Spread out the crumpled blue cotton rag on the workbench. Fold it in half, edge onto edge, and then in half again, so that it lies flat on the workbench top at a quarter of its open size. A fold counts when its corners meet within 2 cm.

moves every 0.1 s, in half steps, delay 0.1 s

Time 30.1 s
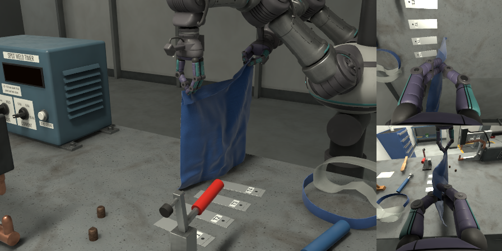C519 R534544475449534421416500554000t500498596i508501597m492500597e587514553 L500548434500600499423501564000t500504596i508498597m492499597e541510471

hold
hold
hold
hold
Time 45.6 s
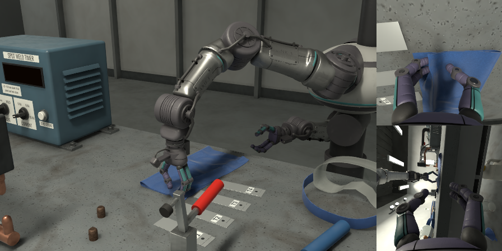C519 R546603504417500445490598515030t500479596i508520597m492520596e627612559 L491602435498600502427497568026t500518595i508481596m492481596e527533469

Lt500501501i500495502m500498501
L501500497i500494502
L501498497t500499500m500499500
L502496499i500494501
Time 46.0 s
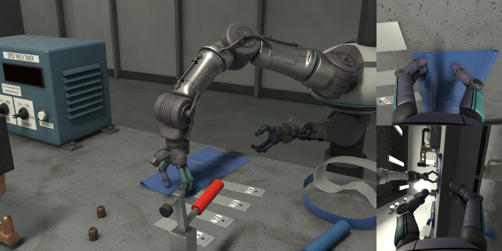C519 R546603504417500445490598515030t500479596i508520597m492520596e627612559 L491602435498600502427497568034t500523596i508478597m492478597e527533469

L500492500
L500486500i500497500
L500480500i500502499
L502478499i500503499m500501500
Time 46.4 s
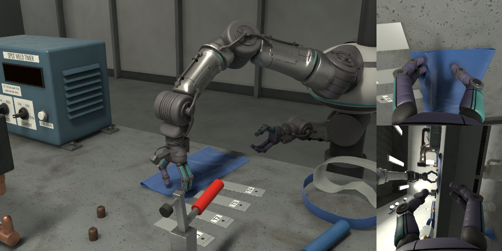C519 R546603504417500445490598515030t500479596i508520597m492520596e627612559 L491600435498600503427496568036t500523596i508474598m492477597e527532470

L500478500i500503499
L500486500i500502500
L500494500
hold
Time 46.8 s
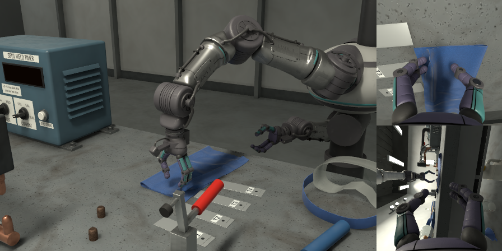C519 R546603504417500445490598515030t500479596i508520597m492520596e627612559 L491596435498600503427496568034t500523596i508477597m492478597e528530470

hold
hold
L494502502500496500500
L488504502500492500500
L492510501
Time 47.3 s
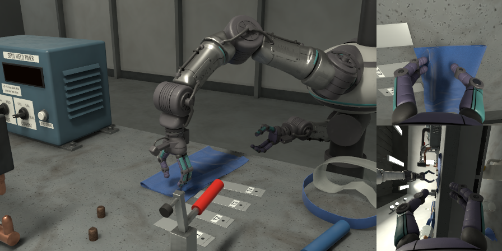C519 R546603504417500445490598515030t500479596i508520597m492520596e627612559 L491596435498600503426496567034t500523596i508477597m492478597e528530470

L496514501
L502516499
L503516497
L503516497
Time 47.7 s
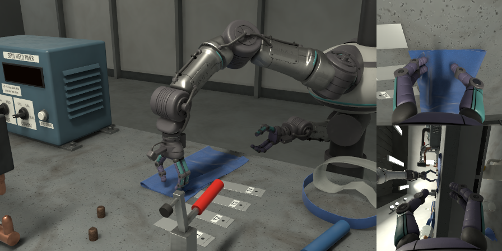C519 R546603504417500445490598515030t500479596i508520597m492520596e627612559 L490599435498600503425496566034t500523596i508477597m492478597e527533469

L503514497
L504510499
hold
L502502499m500499500
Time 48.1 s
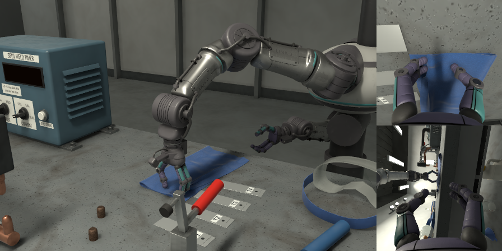C519 R546603504417500445490598515030t500479596i508520597m492520596e627612559 L490602435498600502425496566033t500523596i508478597m492478597e526534469

hold
L500494500
L501484502
L501472502
L501464502
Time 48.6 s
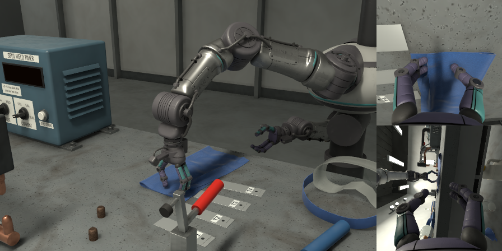C519 R546603504417500445490598515030t500479596i508520597m492520596e627612559 L490600435498600503425497566034t500523596i508478597m492478597e527533469

L501476502
L501490502
hold
hold
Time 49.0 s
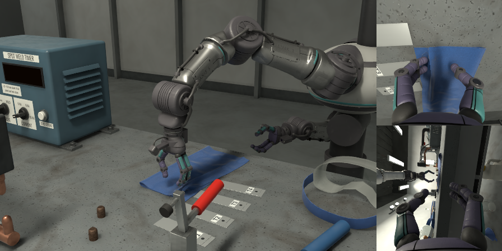C519 R546603504417500445490598515030t500479596i508520597m492520596e627612559 L490595435498600503425496566034t500523596i508478597m492478597e528530470

L510500492497500499500
L518498485
L520496484497500497500
L517498487497500497500
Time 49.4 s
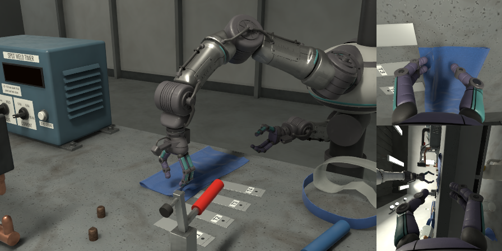C519 R546603504417500445490598515030t500479596i508520597m492520596e627612559 L493595433498600501425498566034t500523596i508478597m492478597e528529470

hold
L504500499
hold
L500498500
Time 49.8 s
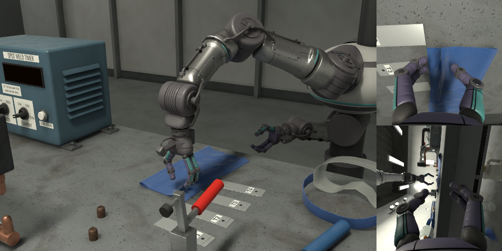C519 R546603504417500445490598515030t500479596i508520597m492520596e627612559 L494595432499600500425500566034t500523596i508478597m492478597e528529470

L500498500499500503500
L496502501495500510500
L493502503492498520500
L489502506490498525500
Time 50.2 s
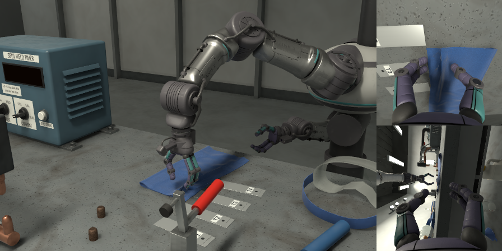C519 R546603504417500445490598515030t500479596i508520597m492520596e627612559 L494595432496600498425498566034t500523596i508478597m492478597e529528470

L489504506487498528500
L491504505487498528500
L491504505490498525500
L495510504493498515500
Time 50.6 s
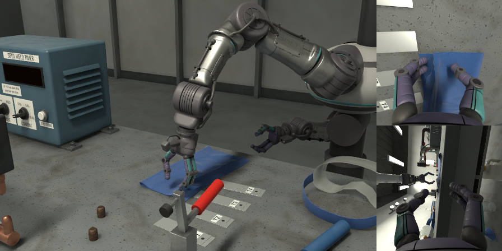C519 R546603504417500445490598515030t500479596i508520597m492520596e627612559 L492596433476597490425488565034t500523596i508478597m492478597e531522472

L499518503496498508500
L498520501
L499516498
L501510497
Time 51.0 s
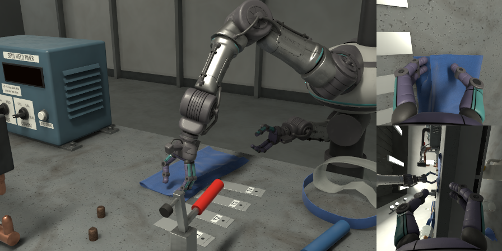C519 R546603504417500445490598515030t500479596i508520597m492520596e627612559 L491599434469594486425485565034t500523596i508478597m492478597e532522470

L502504495
L503500490
L505500485
L506500483
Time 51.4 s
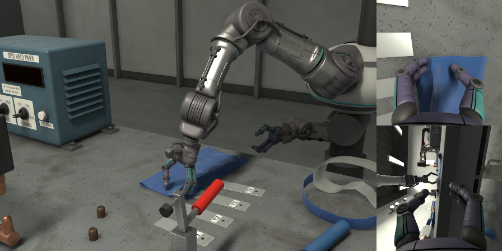C519 R546603504417500445490598515030t500479596i508520597m492520596e627612559 L491600432469594486425485565033t500523596i508478597m492478596e532522468

L506500483m500499501
L503500486
L502500489m500498501e497504499
L502496493
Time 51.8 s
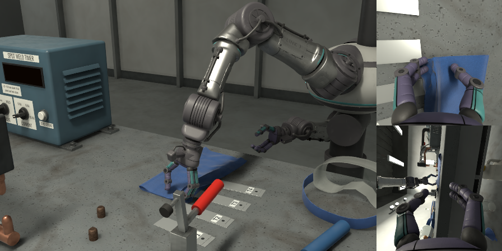C519 R546603504417500445490598515030t500479596i508520597m492520596e627612559 L492600429469594486425485565033t500523596i508478597m492479597e532522466

L501490497m500497501
L501478502
L500468504
L501476504m500500499
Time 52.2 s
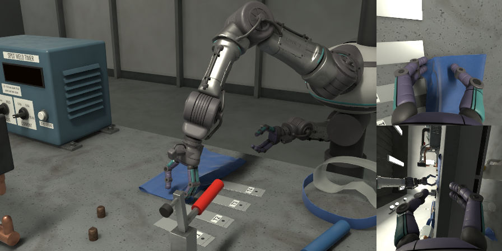C519 R546603504417500445490598515030t500479596i508520597m492520596e627612559 L492597428469594486425485565034t500523596i508478597m492477598e533521468

Lm500501499
L500498500
hold
Lt500499500i500502500m500502500
L502502499505498492500t500495500i500505500m500505500
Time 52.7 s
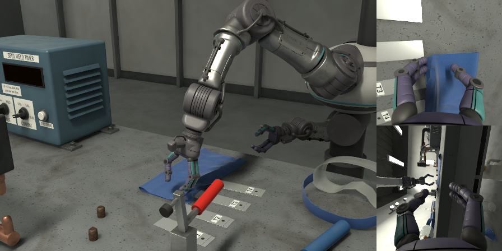C519 R546603504417500445490598515030t500479596i508520597m492520596e627612559 L492595429469594486425485565033t500523596i508478597m492478597e533520468

L504502499510496481500i500504499m500503499
L504504499512494476500t500499500i500501500m500501500
L504504499514494474500t500499500i500501500
L504504499514494474500t500495499i500504500m500504500
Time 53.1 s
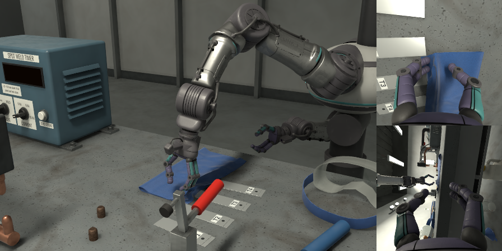C519 R546603504417500445490598515030t500479596i508520597m492520596e627612559 L493596429483598493421491561027t500519596i508481597m492481596e529526469

L504506499512494476500t500499500i500501500m500501500
L504512499509496484500t500497500i500502500m500502500
L504516499505498492500t500502500i500499500
L502518499t500501500
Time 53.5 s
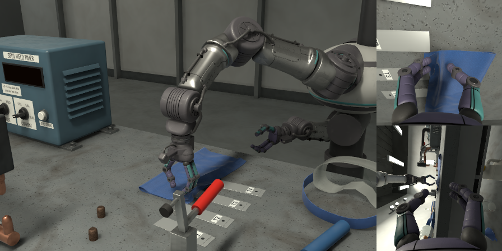C519 R546603504417500445490598515030t500479596i508520597m492520596e627612559 L494598428497600500419498558023t500517596i508483597m492483596e528531467

L501518502
hold
L500502500
L500500500
